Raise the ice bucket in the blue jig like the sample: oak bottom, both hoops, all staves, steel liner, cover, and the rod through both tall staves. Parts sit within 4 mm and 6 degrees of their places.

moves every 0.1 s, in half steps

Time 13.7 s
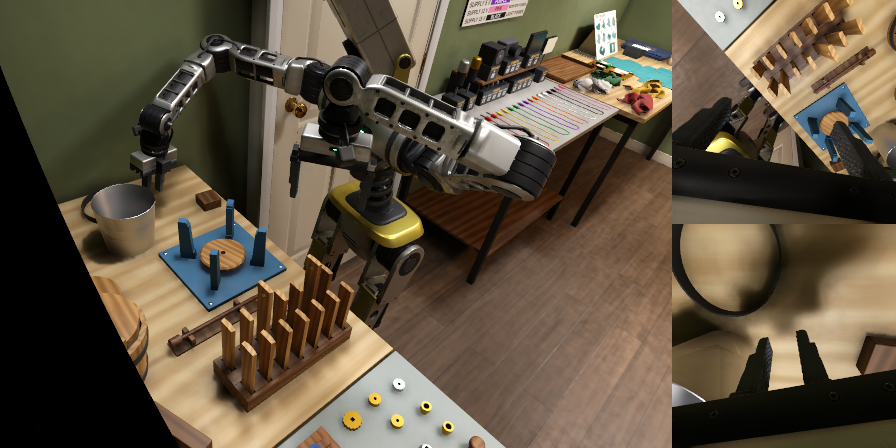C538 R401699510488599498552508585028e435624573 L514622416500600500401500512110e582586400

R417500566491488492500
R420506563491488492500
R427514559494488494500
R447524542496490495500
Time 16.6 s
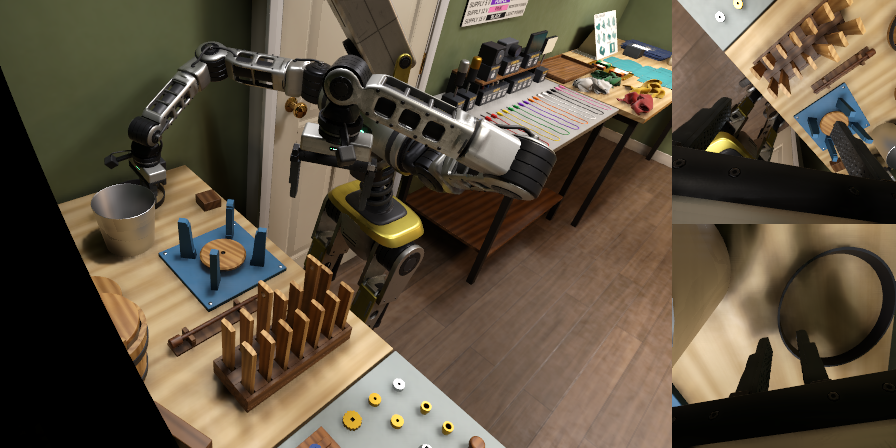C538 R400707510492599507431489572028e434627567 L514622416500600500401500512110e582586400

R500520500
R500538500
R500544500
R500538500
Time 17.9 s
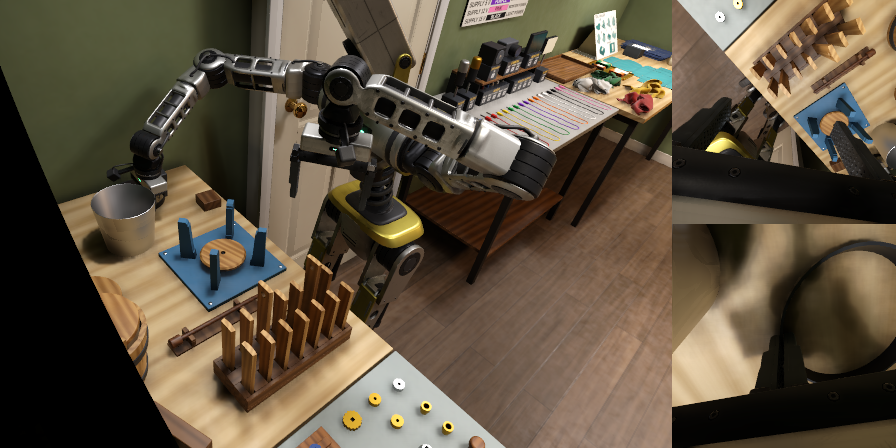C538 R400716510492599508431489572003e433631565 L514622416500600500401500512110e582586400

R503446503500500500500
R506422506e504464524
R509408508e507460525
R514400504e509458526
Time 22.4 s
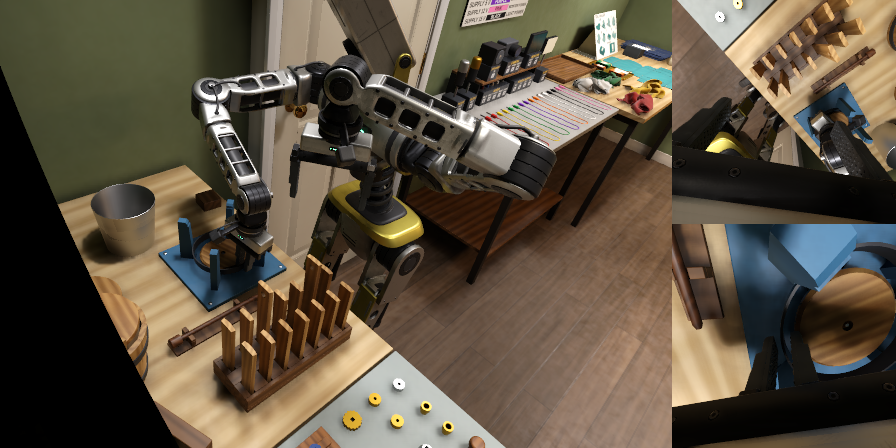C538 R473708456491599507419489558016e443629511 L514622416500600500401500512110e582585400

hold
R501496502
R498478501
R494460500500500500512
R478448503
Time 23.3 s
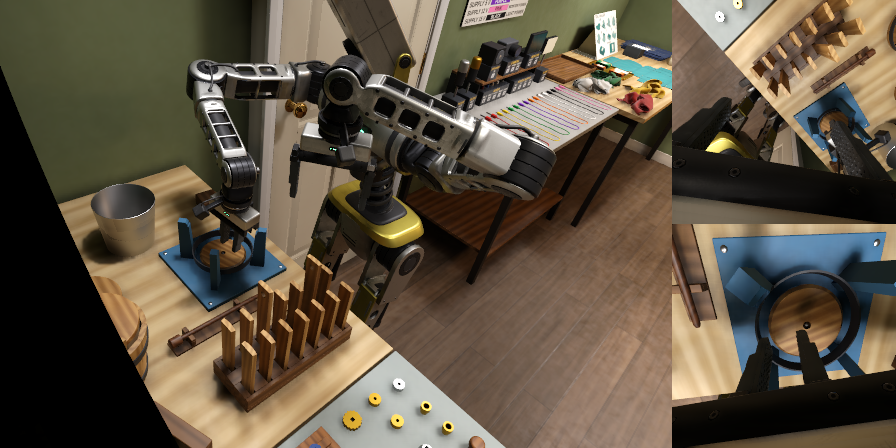C538 R463693458491599506419489558028e439620518 L514622416500600500401500512110e582585400

R470474512
R484486508
hold
hold
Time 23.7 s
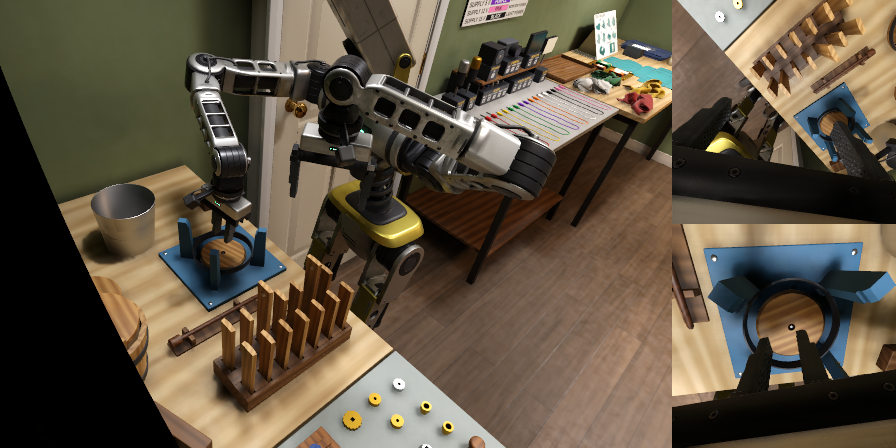C538 R459689460491599507419489557028e438618522 L514622416500600500401500512110e582585400

hold
B496500498
B485500491
B470500482
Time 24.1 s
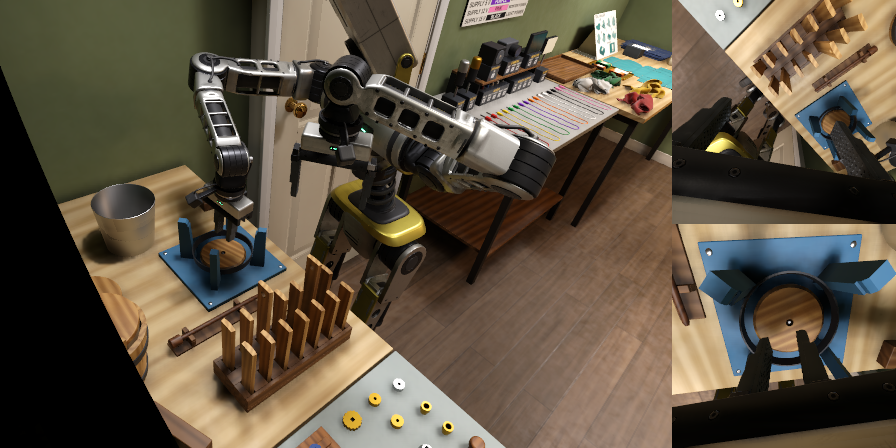C538 R461690464491599507420489559028e440618524 L515623418500600500401500514110e583585402

B456501473
B446502467
R501498502 B442502465
R501500502500502500500 L500500500 B444502467
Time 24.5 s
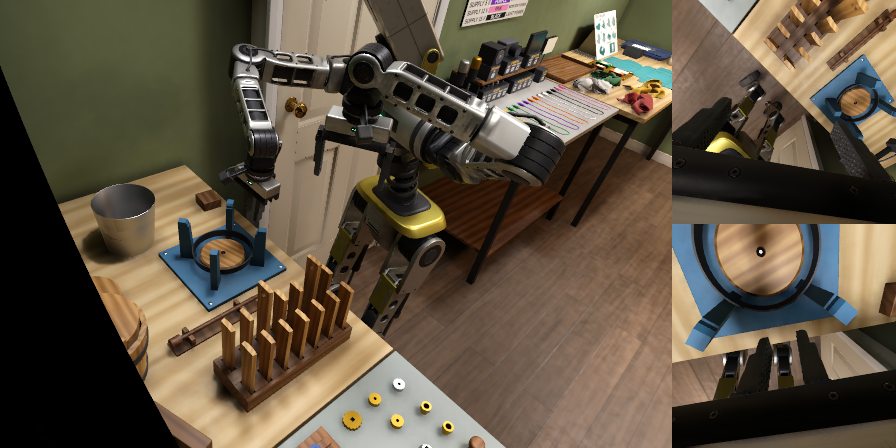C538 R476689487492599508426489567028e459618547 L525622436500600500403500523110e590585412

B452501471
B464501477
R497502497 B479500486
R496502495 B490500495
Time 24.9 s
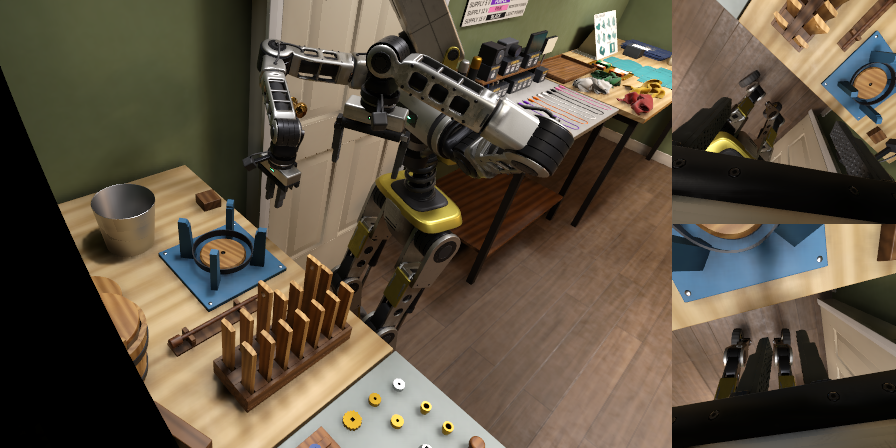C538 R485689499492599508431489571028e475618563 L532622446500600500404500529110e596585419

L497502497 B487500500
B473500501
B458500500
B450500500
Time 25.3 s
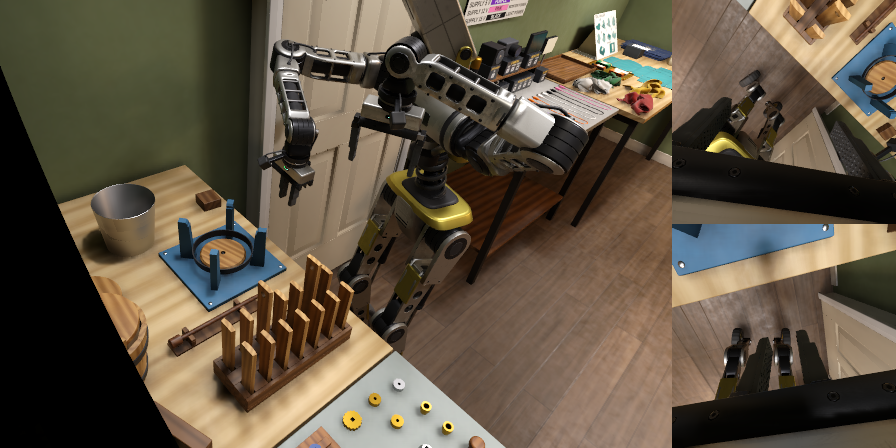C538 R497689505492599508431489571028e484618568 L543622452500600500404500529110e605585424

B452500500
B462500500
B477500500
B494500500
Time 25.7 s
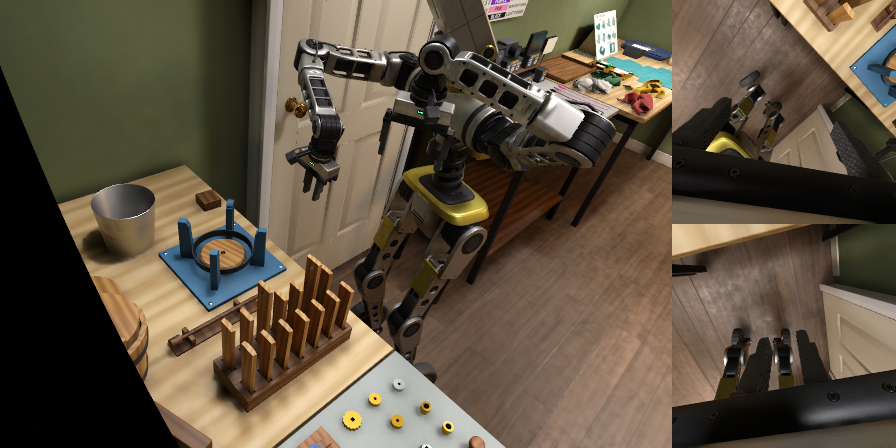C538 R510689512492599508431489571028e498618576 L556622459500600500404500529110e620585432

B509500502
B521500505
L497502497 B531500508
B539500510
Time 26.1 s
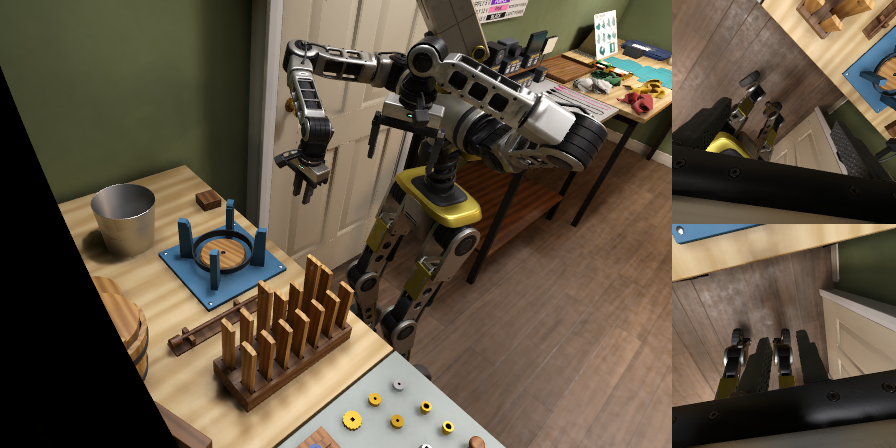C538 R501689505492599508429489570028e492618571 L548622453500600500404500527110e615585428

B547501512
B554501514
B560501516
B564501517
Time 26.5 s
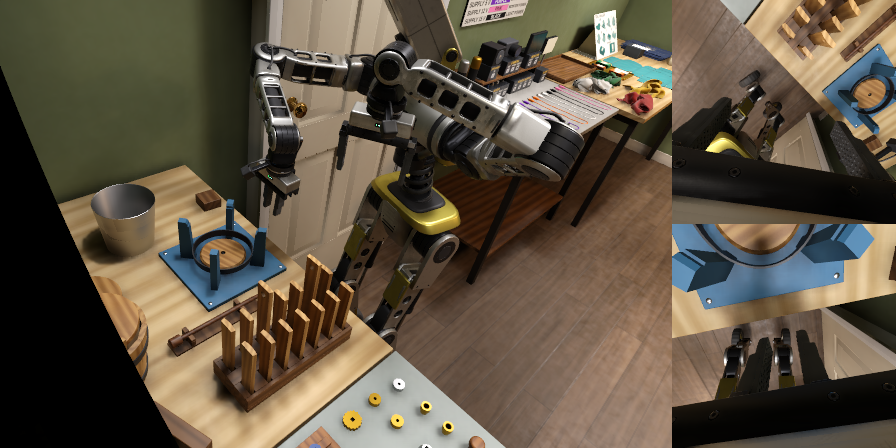C538 R482689489492599508426489567028e471618555 L532622439500600500403500523110e600585417

B567501518
B568501518
B568501518
B566501517
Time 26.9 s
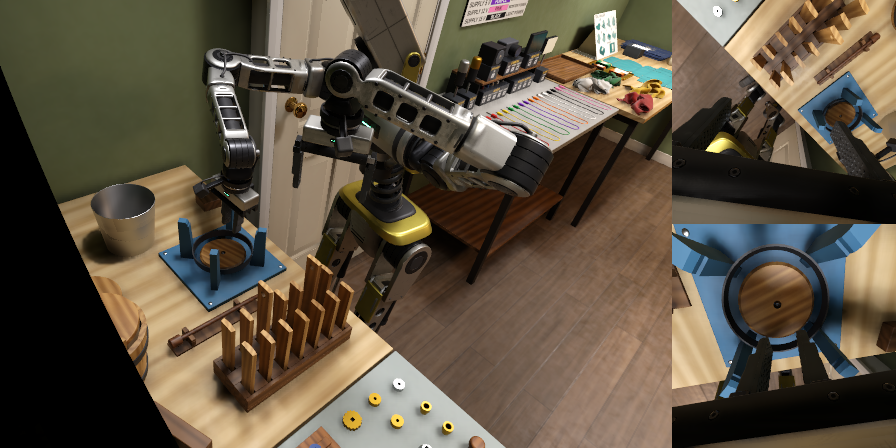C538 R460689467491599507423489563028e446618533 L512622420500600500402500518110e582585403

B562501516
B557501515
B550501514
B542501511
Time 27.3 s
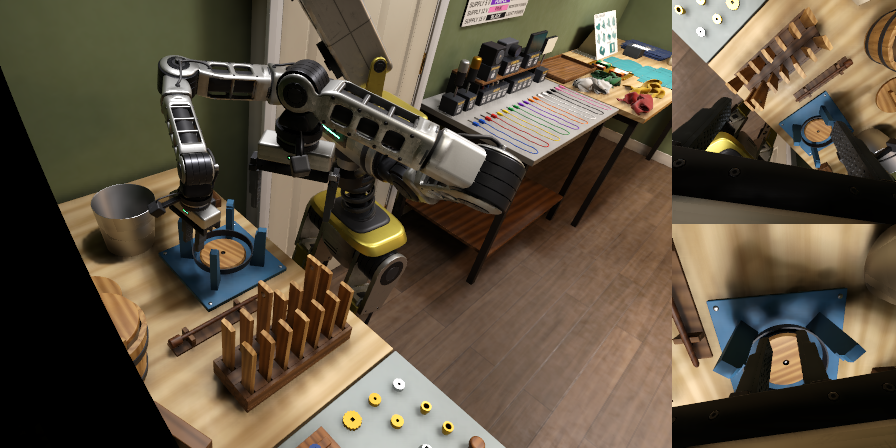C538 R443689449491599507420489559028e425618513 L497623404500600500401500513110e567585389

B534500509
B524500506
B514500504
hold
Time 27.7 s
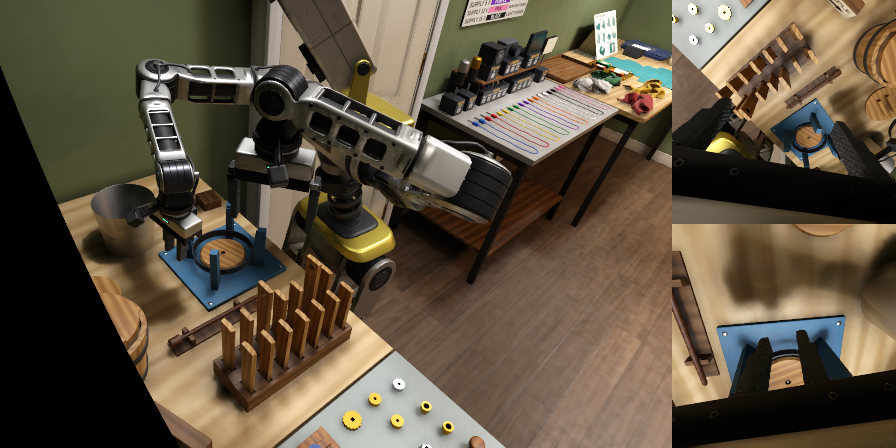C538 R437689442491599507419489558028e416618504 L491623398500600500401500512110e560585383

hold
hold
hold
hold
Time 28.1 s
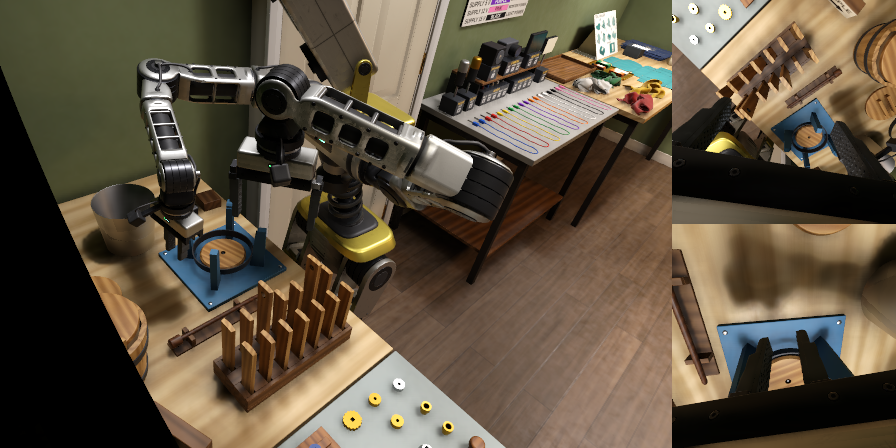C538 R437689442491599507419489558028e416618504 L492622398500600500401500512110e560585383

R489480504499516498500
R472462512499532498500
R443464519497540497500
R421480527494544496500
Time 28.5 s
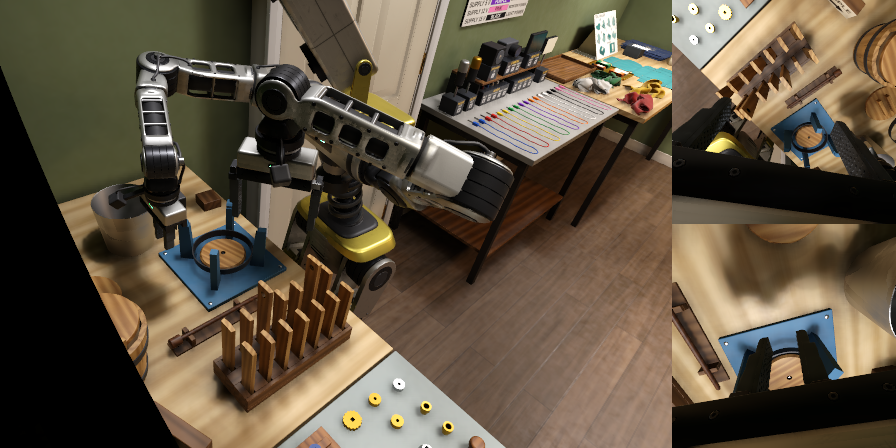C538 R428683445495600507435491575028e414616508 L492622398500600500401500512110e560585383

R407486532492548496500
R403488533492550496500
R403488533492550496500
R401488532492548496500
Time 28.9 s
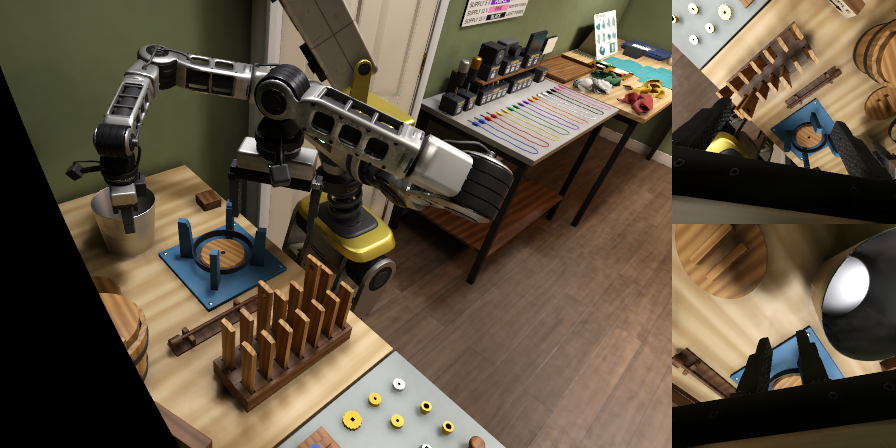C538 R408681452500600502466498594028e411617521 L492622398500600500401500512110e560585383

R401488532493548498500
R401488532494550500500
R401488532492550501500
R401488532492550501500e500498519
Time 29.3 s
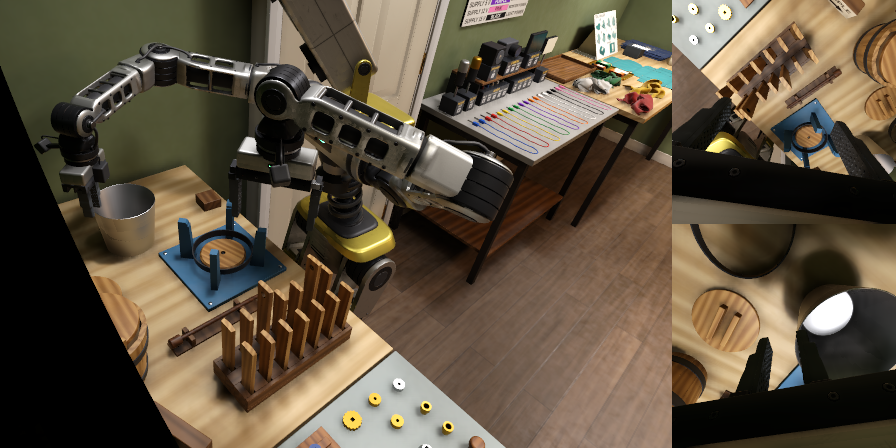C538 R386678458501600496503504600028e410618527 L492622398500600500401500512110e560585383

R401496532492550503500e501498508
R403506531492548503500
R414528527492540503500
R431550521495532504500
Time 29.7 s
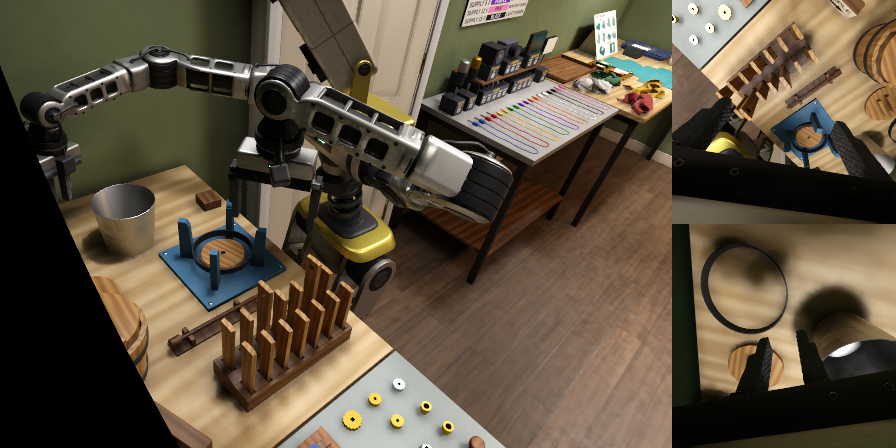C538 R368680463498600491533509594028e410620528 L492622398500600500401500512110e560586383

R456570513497522503500
R475580507499512503500
R489584504499506503500
R498580501
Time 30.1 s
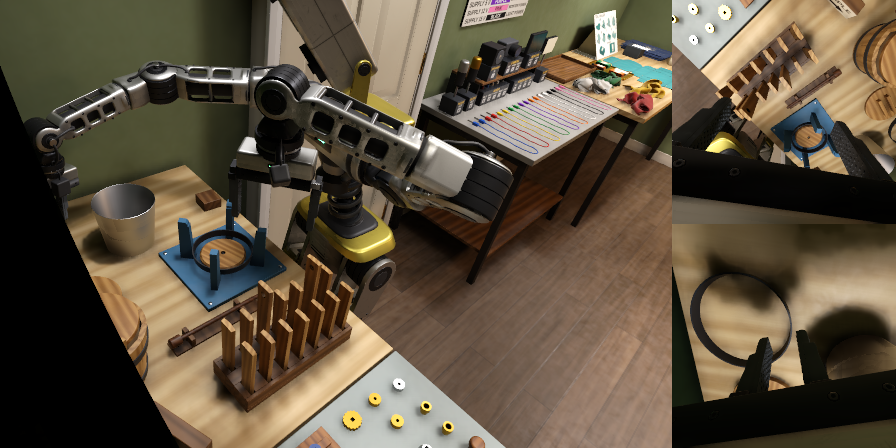C538 R361698466495599490544511589028e410628525 L492622398500600500401500512110e560586383

R502566499
R499550498
R500528500
hold
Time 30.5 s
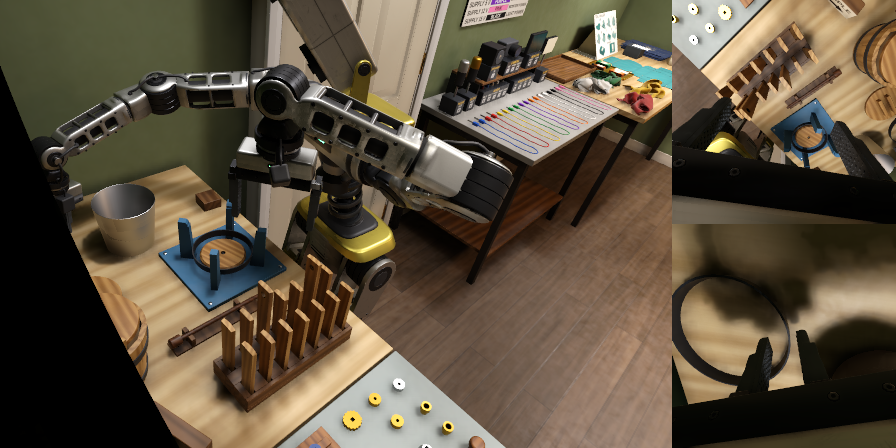C538 R361707465495599490543511589028e411634523 L492622398500600500401500512110e560586383

hold
hold
R500518500
R500538500
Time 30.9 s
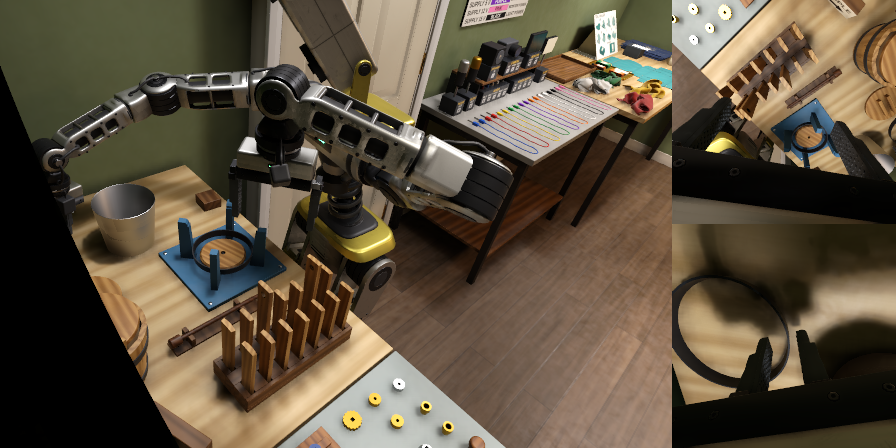C538 R361710466495599490543511589028e411634523 L492622398500600500401500512110e560586383

R502546499
R499536498
R500522500
R500508500500500500472
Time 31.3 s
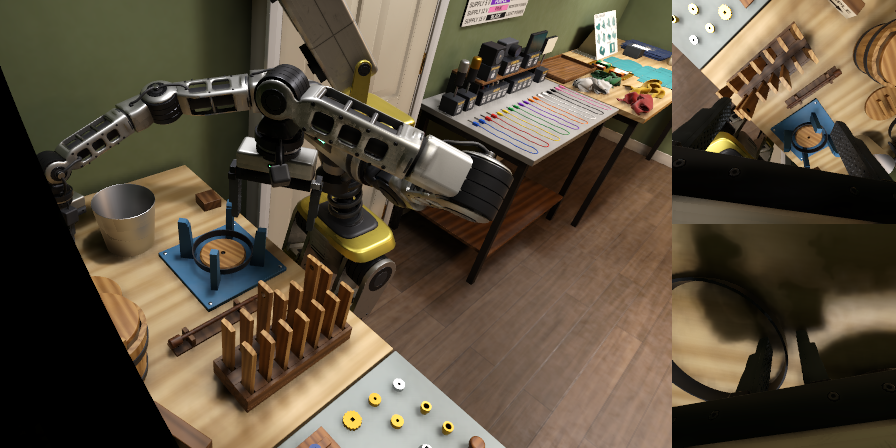C538 R362716465495599490543511589028e412639520 L492622398500600500401500512110e560586383

R500500500
hold
hold
R500494500
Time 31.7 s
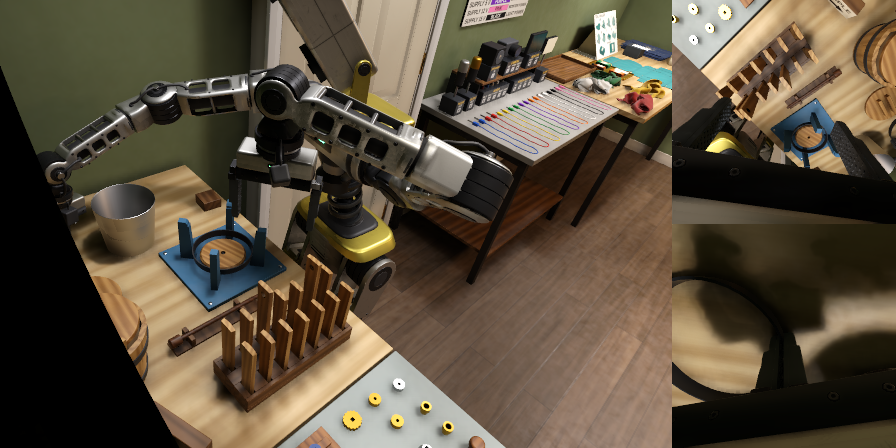C538 R362716465495599490543511590002e412639520 L492622398500600500401500512110e560586383

R500472500500500500500
R500446500
R500420500
R500406500
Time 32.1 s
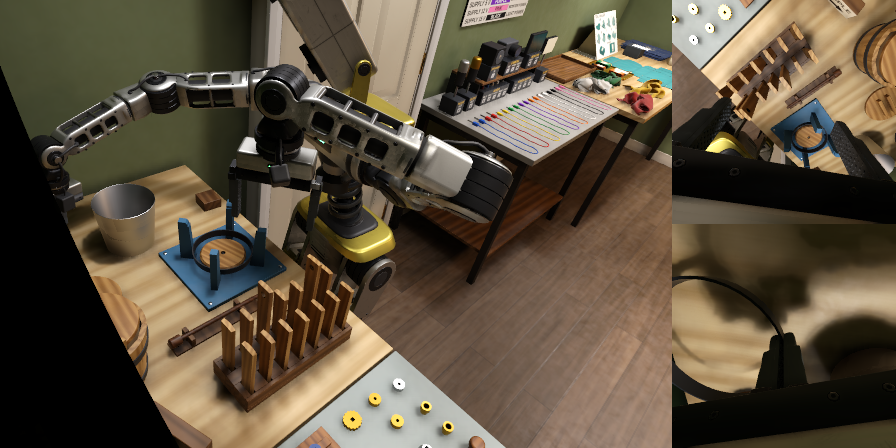C538 R362706465495599491543510590002e410633523 L492622398500600500401500512110e560586383

R506396500500496500500
R522398501500490500500
R546408505498478501500e497446547
R569426510499466498500
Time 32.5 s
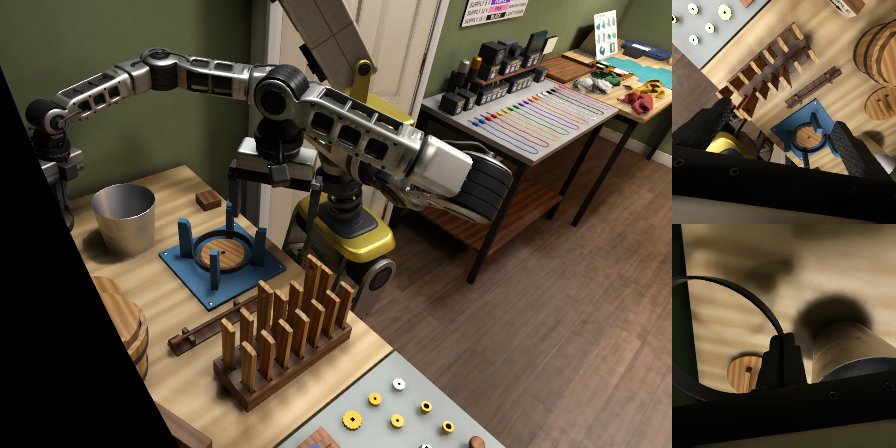C538 R368683466496599490532511594002e410622530 L492622398500600500401500512110e560586383

R589452512499456498500
R601476512499450498500
R606490514500448500500
R608494514500446500500
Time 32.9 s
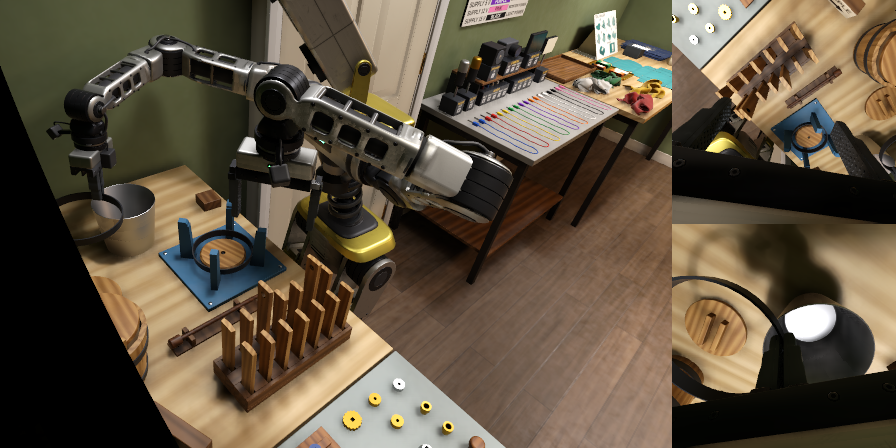C538 R387678469499599490501510599002e410618543 L492622398500600500401500512110e560586383

R610498513499446498500
R608498514499446498500
R608498514499446498500e506496523
R608498514499446498500e505494513
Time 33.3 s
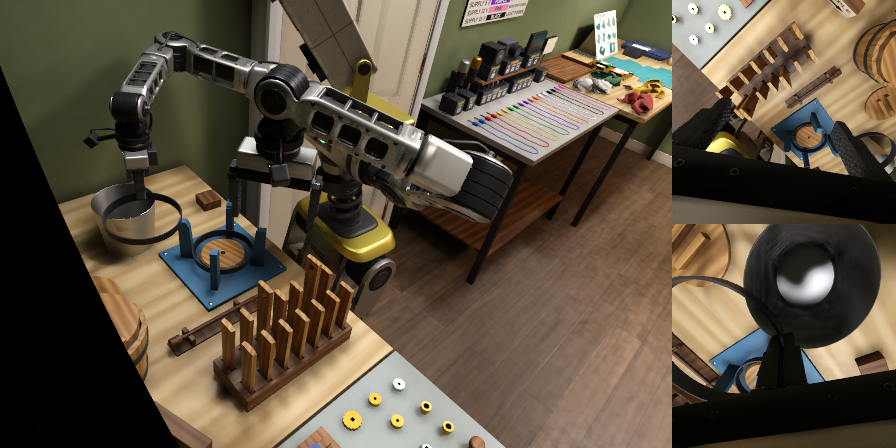C538 R413677473504599491458510590002e412618550 L492622398500600500401500512110e560585383

R610498513499446498500e503498508
R608500514499446498500e501500502
R601500512499450498500e498498494
R591502511499456498500e497496491
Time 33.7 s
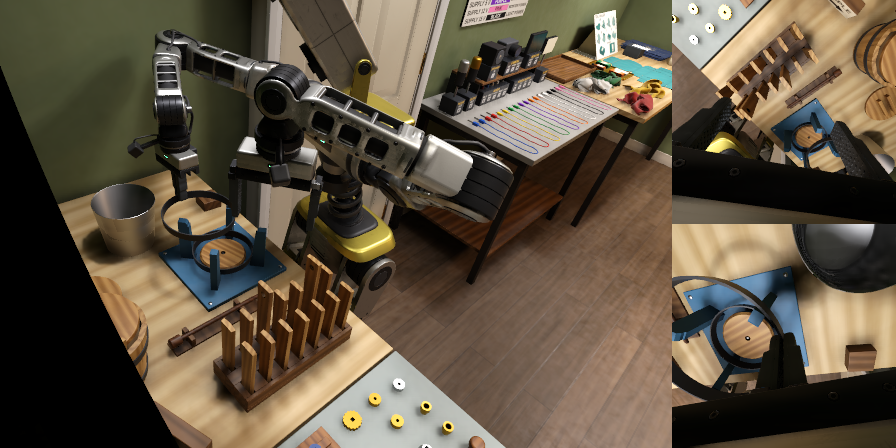C538 R435677477507600493427510568002e412617550 L492622398500600500401500512110e560585383

R564512508499468498500
R537522504499480498500
R518520502
hold
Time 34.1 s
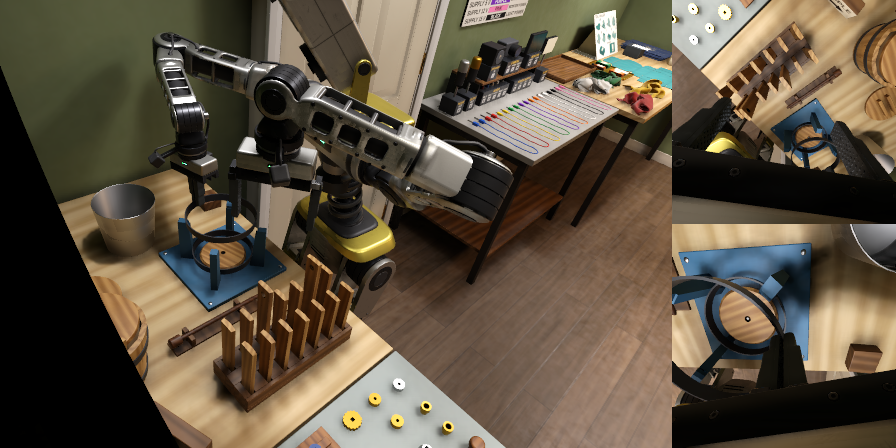C538 R442681478508599494419510558002e411618548 L492622398500600500401500512110e560585383

R502500499499500498500
hold
R500500500499500498500
R500514500
R502526499499500496500
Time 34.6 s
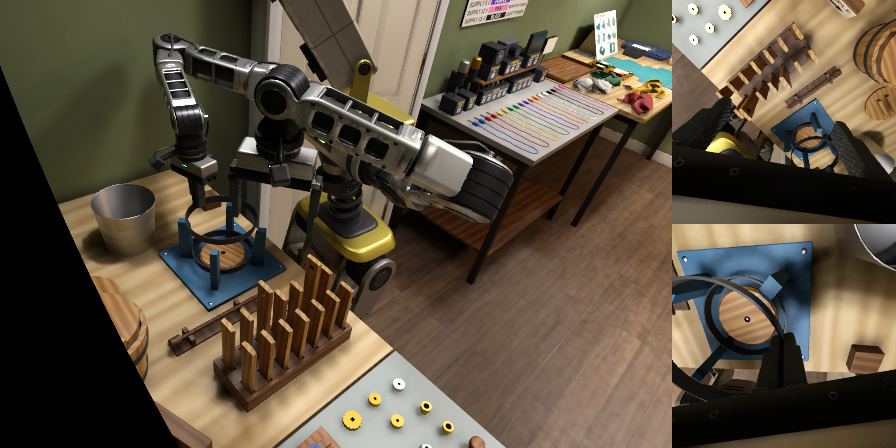C538 R442683478509599494419511558002e411619548 L492622398500600500401500512110e560585383

R502530499
R500524500
R500514500
hold
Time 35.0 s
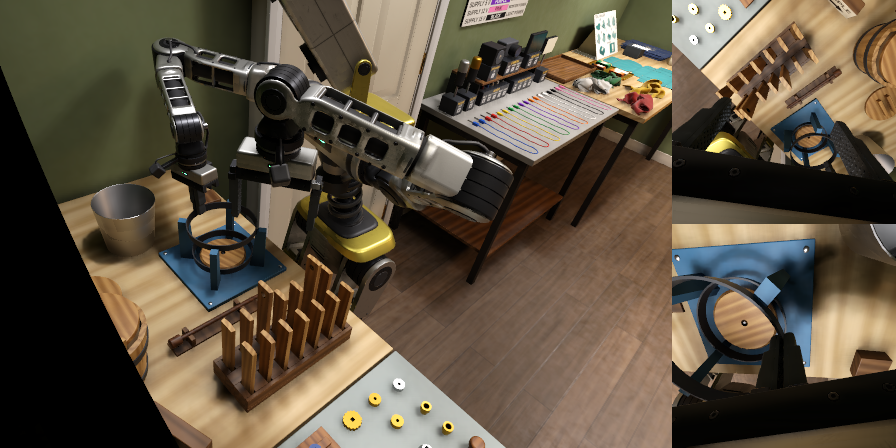C538 R442687478510599493419512558002e411621548 L492622398500600500401500512110e560585383

hold
R500502500500500500514
hold
hold
hold
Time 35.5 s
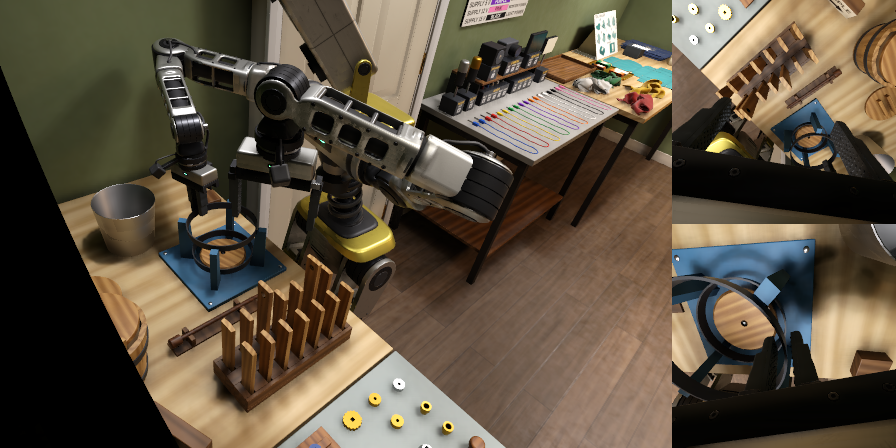C538 R442687478510599493419512558016e411621548 L492622398500600500401500512110e560585383

R500494500
R497474503502502499500
R490450508500508500500
R468434517500526500500
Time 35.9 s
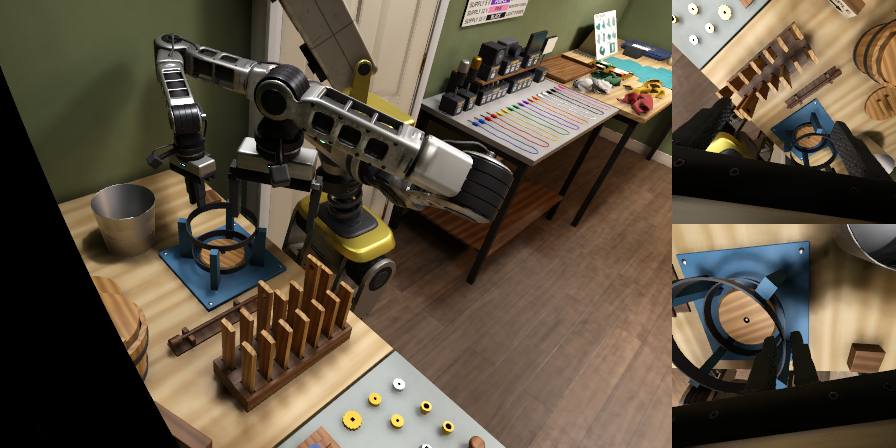C538 R441680479510599493422512562016e412619550 L492622398500600500401500512110e560585383

R446430527503544501500
R427430529503552503500e520474546
R418430526503554503500e518478540
R415430523504554501500e514480529
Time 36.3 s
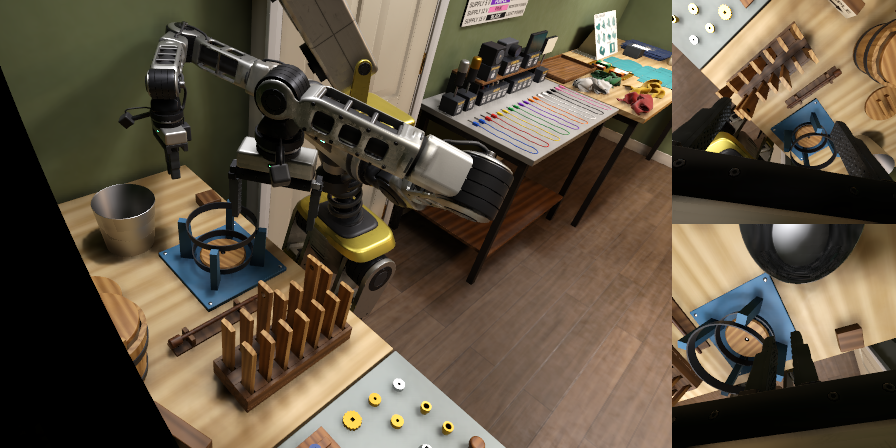C538 R425665485505600492451509587016e415614560 L492622398500600500401500512110e560585383

R415430523504556501500
R415430523505556502500
R417430522505554502500
R417428522505554502500
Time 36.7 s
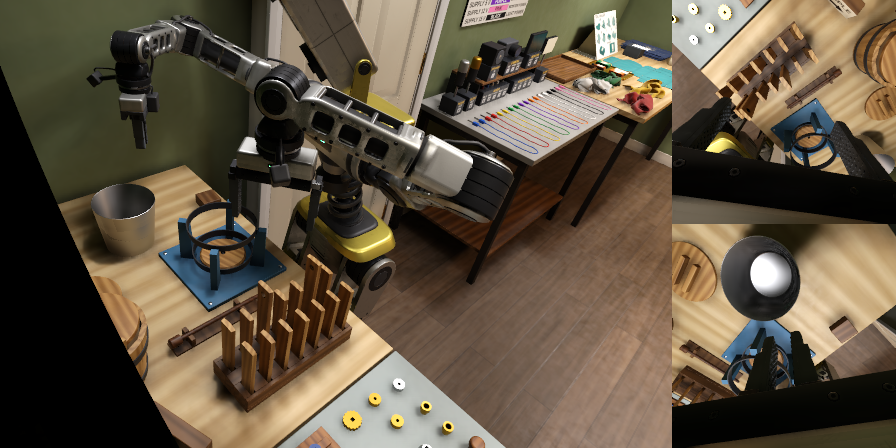C538 R406649489502600494490506599016e417611562 L492622398500600500401500512110e560585383

R415428523504554501500
R415430523506556500500
R417430522506556500500
R420432521504552501500e498460465
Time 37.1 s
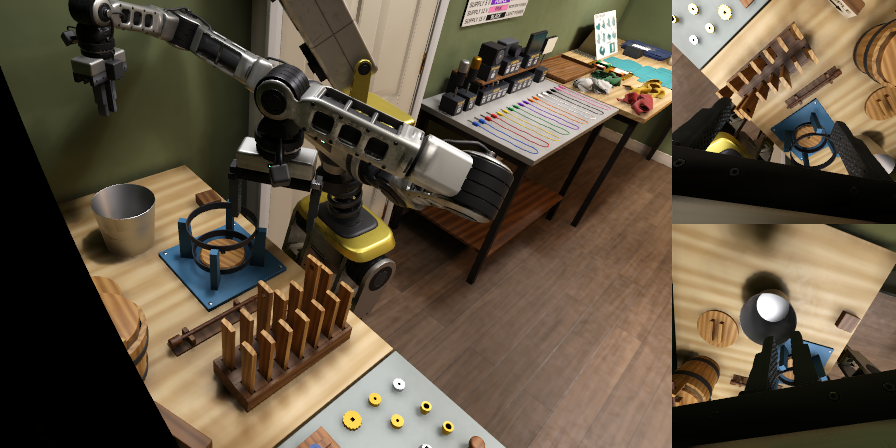C538 R390636493501600497527503596016e416605557 L492622398500600500401500512110e560585383

R424436520504550501500e503448461
R434446516504544501500e508446461
R448456514504534501500e509458465
R469476508503518501500
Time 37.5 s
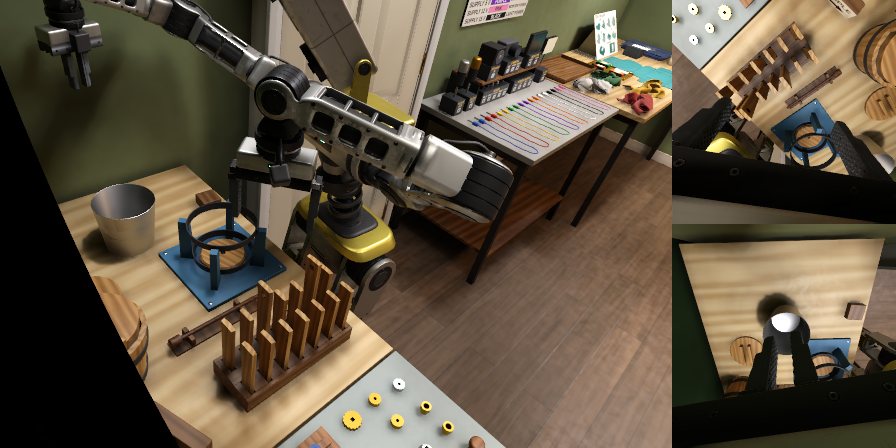C538 R375623497501600500558500582016e418595549 L492623398500600500401500512110e560585383

R490492501
R497500499501500502500
hold
B498500500
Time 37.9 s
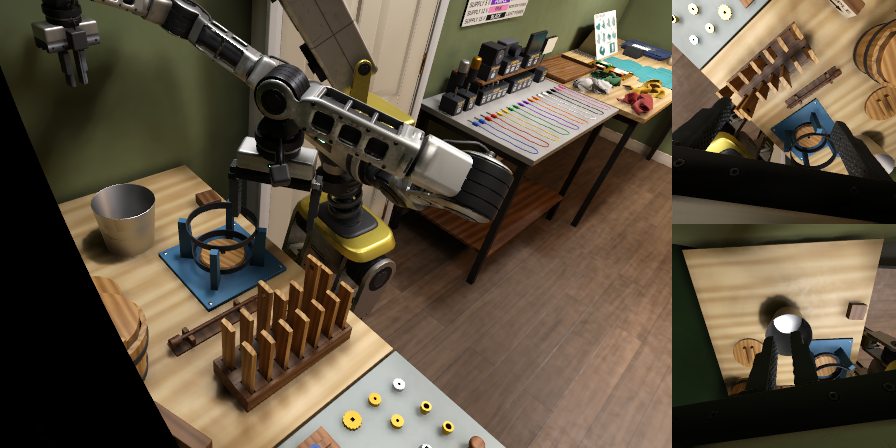C538 R375623497500600500558500581016e418594548 L492622398500600500401500512110e560585383

B490500500
B476500500
B461500500
B451500500
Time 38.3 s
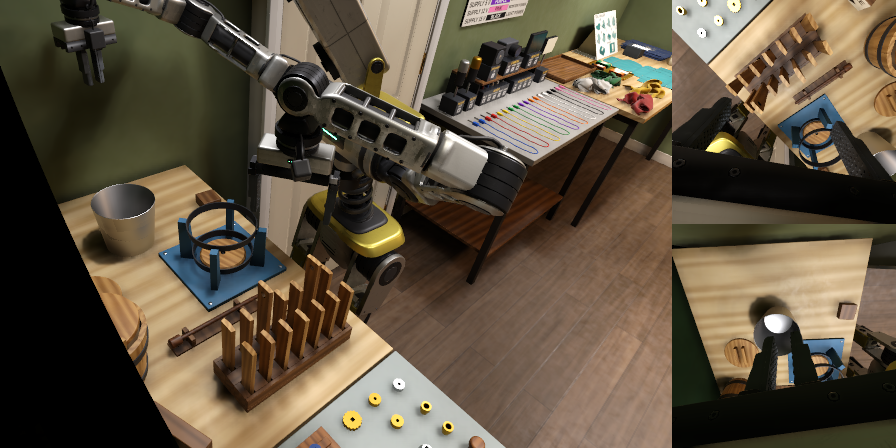C538 R381623502501600500558500582016e425594554 L499623403500600500401500512110e567585389

B450500500
B457500500
B470500500
B486500500
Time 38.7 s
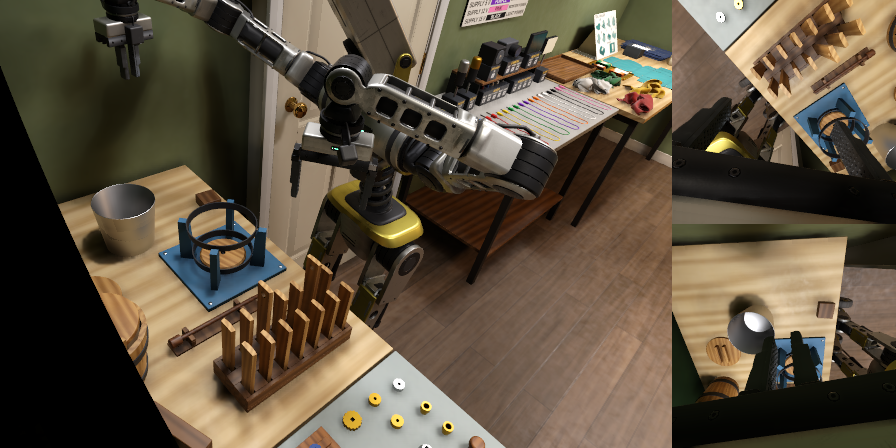C538 R398622515500600500558500582016e440594565 L515622416500600500401500512110e582585400

hold
hold
hold
hold
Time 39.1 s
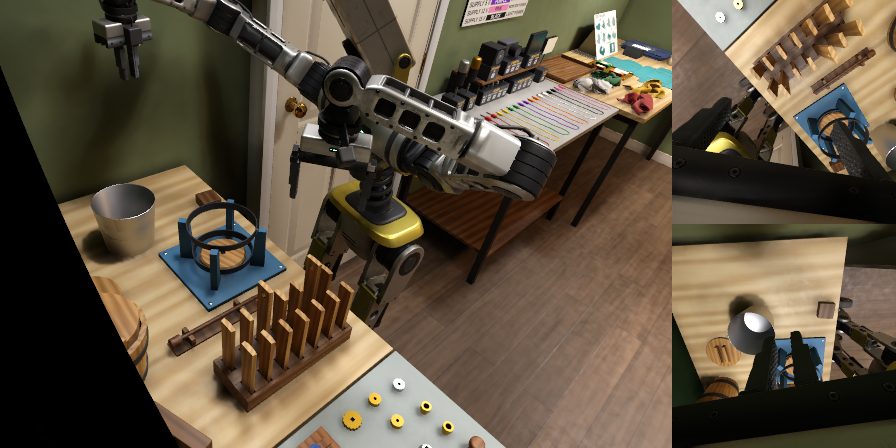C538 R397623514500600500558500582016e440594566 L514623415500600500401500512110e582586400

hold
hold
hold
hold
